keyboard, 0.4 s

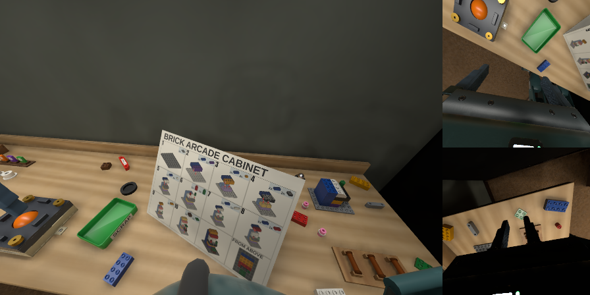R 575 393 138, 0 100 1, -15 1 -99, 31. L -435 253 147, 1 100 1, 99 -1 14, 110. Base. Camera 1355, 0 59 80, 100 0 0

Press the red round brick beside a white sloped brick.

B -18 26 0.0
